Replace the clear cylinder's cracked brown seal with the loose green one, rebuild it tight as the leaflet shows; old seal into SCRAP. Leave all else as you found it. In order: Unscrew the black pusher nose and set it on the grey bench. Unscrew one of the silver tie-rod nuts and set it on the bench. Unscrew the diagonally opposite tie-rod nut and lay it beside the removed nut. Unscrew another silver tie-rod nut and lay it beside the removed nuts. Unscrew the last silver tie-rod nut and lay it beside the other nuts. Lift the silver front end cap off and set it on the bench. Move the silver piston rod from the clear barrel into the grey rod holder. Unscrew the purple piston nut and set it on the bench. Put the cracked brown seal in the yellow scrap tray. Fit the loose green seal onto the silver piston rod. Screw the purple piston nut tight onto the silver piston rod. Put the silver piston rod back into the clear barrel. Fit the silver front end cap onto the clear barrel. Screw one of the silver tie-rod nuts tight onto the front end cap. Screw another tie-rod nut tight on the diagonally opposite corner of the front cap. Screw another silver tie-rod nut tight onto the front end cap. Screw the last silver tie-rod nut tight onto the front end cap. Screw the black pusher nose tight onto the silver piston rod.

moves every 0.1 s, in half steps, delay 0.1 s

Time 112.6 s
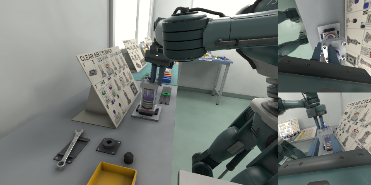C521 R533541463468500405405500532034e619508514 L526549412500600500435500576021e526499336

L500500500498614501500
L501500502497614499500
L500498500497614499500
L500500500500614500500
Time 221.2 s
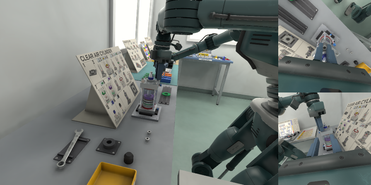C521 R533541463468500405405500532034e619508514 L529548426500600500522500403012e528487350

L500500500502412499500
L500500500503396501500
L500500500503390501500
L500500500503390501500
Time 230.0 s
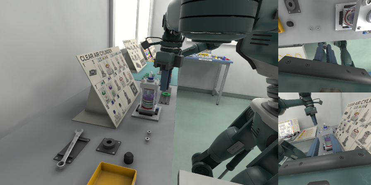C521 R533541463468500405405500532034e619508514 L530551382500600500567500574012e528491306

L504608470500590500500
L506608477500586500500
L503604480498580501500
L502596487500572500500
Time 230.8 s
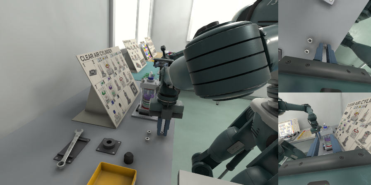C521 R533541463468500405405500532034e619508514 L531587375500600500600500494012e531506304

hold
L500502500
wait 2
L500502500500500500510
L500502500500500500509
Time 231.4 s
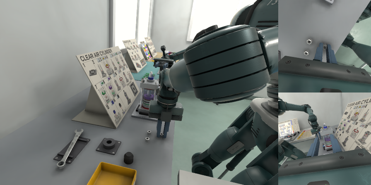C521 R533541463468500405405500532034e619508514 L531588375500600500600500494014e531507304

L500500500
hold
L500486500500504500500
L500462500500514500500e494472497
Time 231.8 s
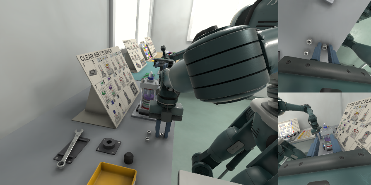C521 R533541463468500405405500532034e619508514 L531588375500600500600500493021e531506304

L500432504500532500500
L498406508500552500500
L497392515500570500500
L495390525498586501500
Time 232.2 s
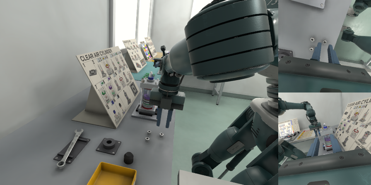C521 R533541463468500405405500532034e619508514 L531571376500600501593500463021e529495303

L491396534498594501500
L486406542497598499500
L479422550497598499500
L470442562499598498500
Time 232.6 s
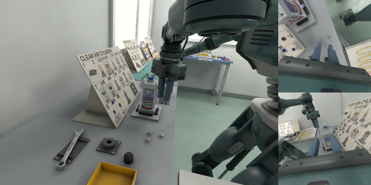C521 R533541463468500405405500532034e619508514 L528547386499600500537500407021e526483311

L461462576499598498500
L452480587498600501500
L450492593499596503500
L451498590500590500500
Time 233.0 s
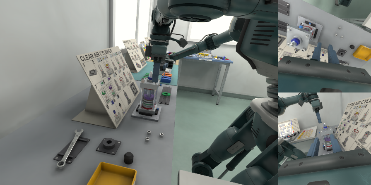C521 R533541463468500405405500532034e619508514 L519541402500600500473500404021e525482329

L461502571500572500500
L475508543501548502500
L487508518501526502500
L494506506501510502500
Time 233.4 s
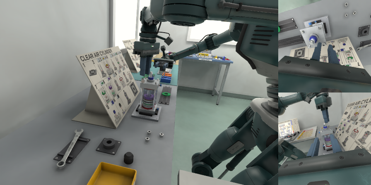C521 R533541463468500405405500532034e619508514 L512542415501600500431500428021e525483341

L498502501
hold
hold
L500518500
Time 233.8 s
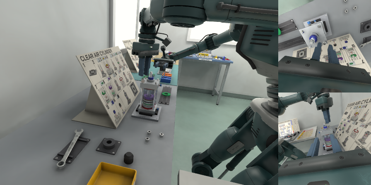C521 R533541463468500405405500532034e619508514 L512542415500600500430500429021e525483341

L500534500500498500500
L500534500
L498524501
L500512500
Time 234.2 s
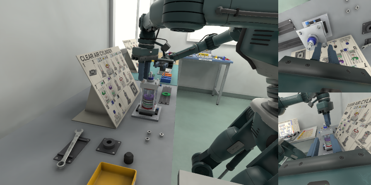C521 R533541463468500405405500532034e619508514 L512548415500600500431500428021e525487341

L500504500
hold
L500500500498500501479
hold
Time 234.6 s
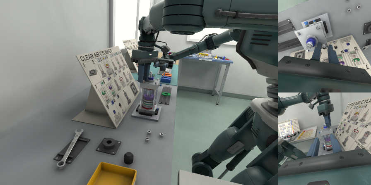C521 R533541463468500405405500532034e619508514 L512549415500600500431500428019e526487341

hold
hold
hold
hold
L500500500502454499500
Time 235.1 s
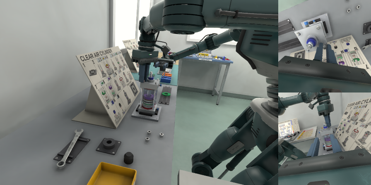C521 R533541463468500405405500532034e619508514 L512549415500600500431500428012e526487341

L500500500503408501500e499492498
L500500500503392501500
L500500500502392499500
L500500500502392499500
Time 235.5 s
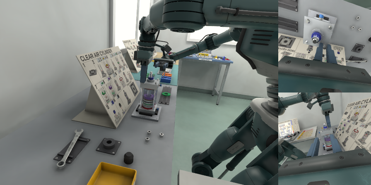C521 R533541463468500405405500532034e619508514 L512549416500600500510500400012e526486342

L500500500503392501500
L500500500503390501500
L500500500503392501500
L500500500503392501500
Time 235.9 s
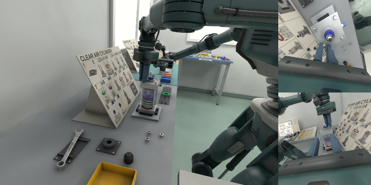C521 R533541463468500405405500532034e619508514 L512549416500600500573500432012e526486342

L500500500503392501500
L500500500503392501500
L500500500503392501500
L500500500503392501500
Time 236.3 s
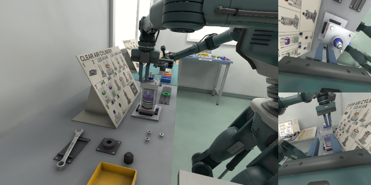C521 R533541463468500405405500532034e619508514 L512549416500600500598500518012e526486341

L500500500503392501500e499494498
L500500500502392499500
L500500500502392499500
L500500500501392502500
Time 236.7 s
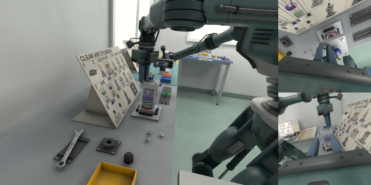C521 R533541463468500405405500532034e618508514 L512549416500600500562500579012e526485341

L500500500501392502500
L500500500503392501500
L500500500502390499500
L500500500502392499500e501492502
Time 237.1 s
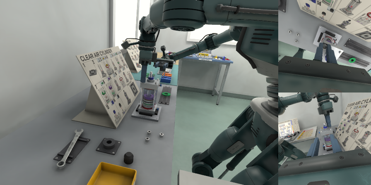C521 R533541463468500405405500532034e619508514 L512549415500600500473500596012e526485342

L500500500502392499500
L500500500503392501500
L500500500503392501500
L500500500503392501500
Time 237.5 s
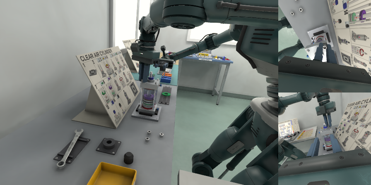C521 R533541463468500405405500532034e619508514 L512549415500600500416500554012e526484342

L500500500502400499510
L500500500502438499509
hold
hold
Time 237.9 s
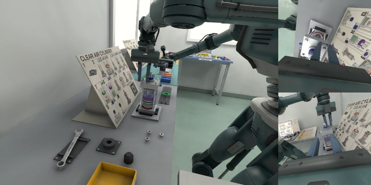C521 R533541463468500405405500532034e619508514 L512549415500600500400500510021e526484342

L500498500500508500500
L500500500498548501500
L500500500498592501500
L500500500500610500500
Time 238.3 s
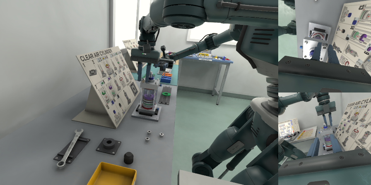C521 R533541463468500405405500532034e619508514 L512549415500600500415500553021e526484342

L500500500500614500500
L500500500498614501500
L501500502498614501500
L501500502497616499500
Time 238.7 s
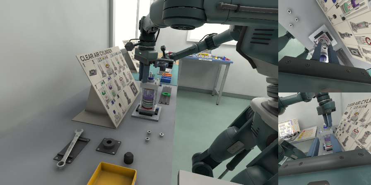C521 R533541463468500405405500532034e619508514 L512549416500600501476499597021e526485341

L500500500497614499500
L500500500498614501500
L499500498498614501500
L499500498498614501500
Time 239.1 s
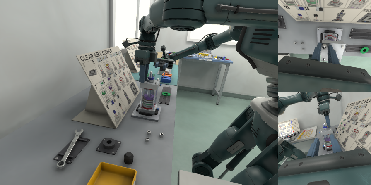C521 R533541463468500405405500532034e619508514 L512549416500600500559500581021e526485342

L500500500499614498500
L501500502499614498500
L500500500498614501500
L500500500498614501500
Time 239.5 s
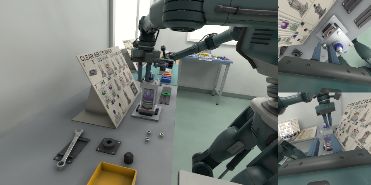C521 R533541463468500405405500532034e619508514 L512549416500600500600500507021e526486341

L500500500498614501500
L500500500499612498500
L500500500499614498500
L500500500498614501500
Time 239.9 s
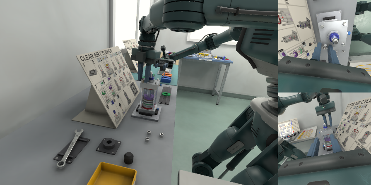C521 R533541463468500405405500532034e619508514 L512549415500600500561500421021e526486341

L500500500498616501500
L500500500497614499500
L500500500497614499500
L500500500500614500500
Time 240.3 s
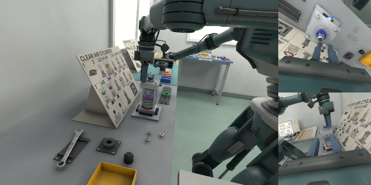C521 R533541463468500405405500532034e619508514 L512549415500600500490500401021e526486341

L500500500500606500479
L500500500498566501500
L500500500498524501500
hold
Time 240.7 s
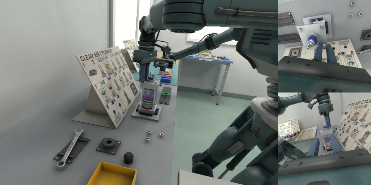C521 R533541463468500405405500532034e619508514 L512549415499600500442500419012e525486341

L500500500500492500500
L500500500500450500500
L500500500502408499500
L500500500502390499500
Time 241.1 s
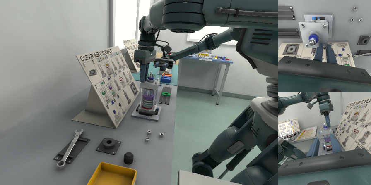C521 R533541463468500405405500532034e619508514 L512549415500600500475500403012e526486341

L500500500502386499500
L500500500503384501500
L500500500503386501500
L500500500503386501500e498494501
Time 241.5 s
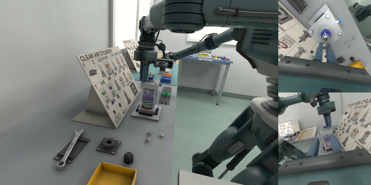C521 R533541463468500405405500532034e619508514 L512549416500600500566500425012e526486341

L500500500503386501500
L500500500503386501500
L500500500503386501500
L500500500503386501500
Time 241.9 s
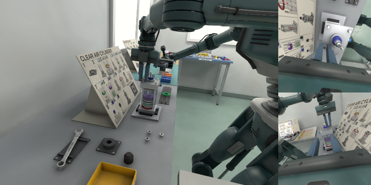C521 R533541463468500405405500532034e619508514 L512549416500600500600500492012e526486342

L500500500503386501500
L500500500503386501500
L500500500503386501500
L500500500503386501500e501492497
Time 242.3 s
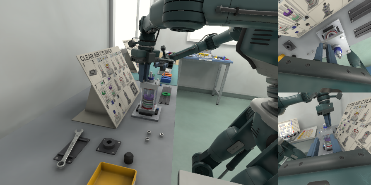C521 R533541463468500405405500532034e619508514 L512549416500600500570500571012e526486341

L500500500502386499500
L500500500502386499500
L500500500502386499500
L500500500502386499500
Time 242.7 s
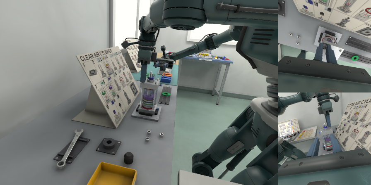C521 R533541463468500405405500532034e619508514 L512549415500600500491500600012e526485342

L500500500503386501500
L500500500503384501500
L500500500502386499500
L500500500502386499500
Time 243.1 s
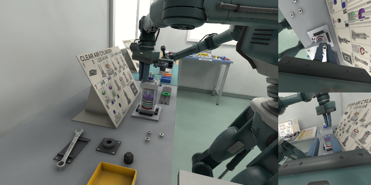C521 R533541463468500405405500532034e619508514 L512549415500600500418500557012e526484342

L500500500503394501500
L500500500503434501500e499494503
L500500500500478500500
L500500500500496500500
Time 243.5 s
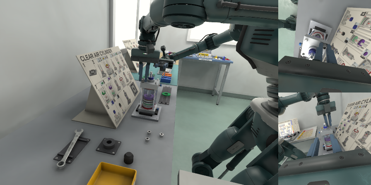C521 R533541463468500405405500532034e619508514 L512549415500600500400500509012e526483342

hold
hold
L500500500500500500510
L500500500500500500509
hold
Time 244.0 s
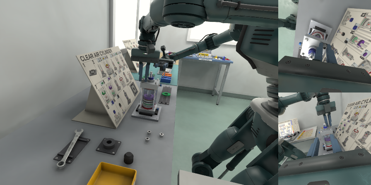C521 R533541463468500405405500532034e619508514 L512549415500600500400500509018e526483342

hold
L500500500500510500500
L500500500500550500500
L500500500500592500500
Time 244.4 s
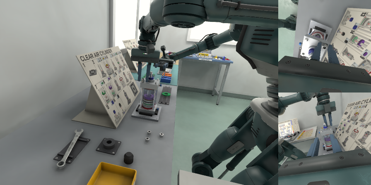C521 R533541463468500405405500532034e619508514 L512549415500600500403500525021e526484342

L500500500498610501500
L501500502498614501500
L501500502497614499500
L500500500497614499500
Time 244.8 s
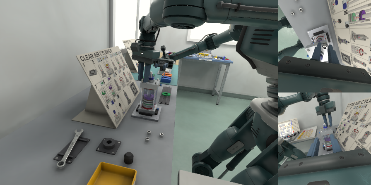C521 R533541463468500405405500532034e619508514 L512549416500600500455500589021e526484342

L500500500498614501500
L500500500500614500500
L500500500499614498500
L500500500498614501500
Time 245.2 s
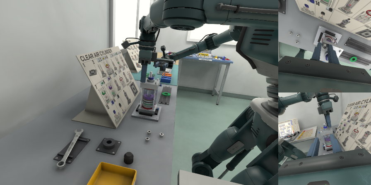C521 R533541463468500405405500532034e619508514 L512549416500600500540500592021e526485342

L500500500498616501500
L500500500498614501500
L500500500499614498500
L500500500499614498500
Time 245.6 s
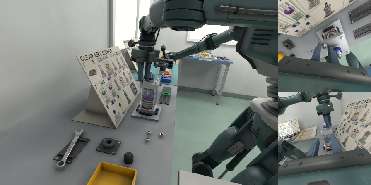C521 R533541463468500405405500532034e619508514 L512549416500600500592500538021e526485342

L498500501498614501500
L500500500498614501500
L500500500498614501500
L500500500499614498500
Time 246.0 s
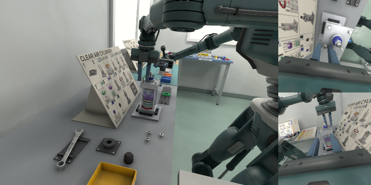C521 R533541463468500405405500532034e619508514 L512549416500600500589500454021e526486341

L500500500499614498500
L500500500498614501500
L500500500498614501500
L500500500497614499500
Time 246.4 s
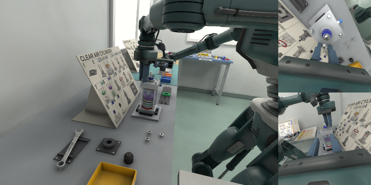C521 R533541463468500405405500532034e619508514 L512549416500600500522500402021e526486341

L500500500497614499500
L500500500500606500479
L500500500500566500500
hold
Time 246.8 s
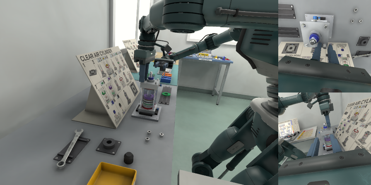C521 R533541463468500405405500532034e619508514 L512549416500600501445500416013e525486341

hold
L500500500500492500500
L500500500500452500500
L500500500500408500500
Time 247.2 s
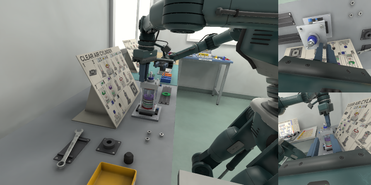C521 R533541463468500405405500532034e619508514 L512549416500600500448500415012e526486341

L500500500502390499500
L500500500502386499500
L500500500503386501500
L501500502503386501500
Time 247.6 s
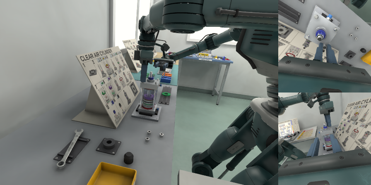C521 R533541463468500405405500532034e619508514 L512549415500600500529500404012e526486341

L501500502503386501500e498494501
L501500502503388501500
L501500502503386501500
L501500502503386501500
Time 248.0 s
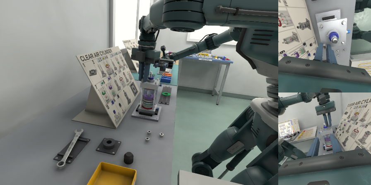C521 R533541463468500405405500532034e619508514 L512549415500600500595500470012e526486342

L501500502503386501500
L501500502503386501500
L500500500503386501500
L500500500503386501500
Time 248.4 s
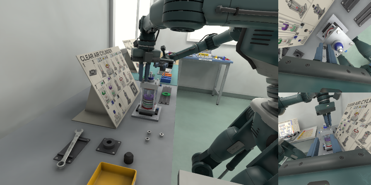C521 R533541463468500405405500532034e619508514 L512549415500600500584500554012e526486342

L500500500503386501500e500494500
L500500500503386501500
L500500500502386499500
L500500500502386499500
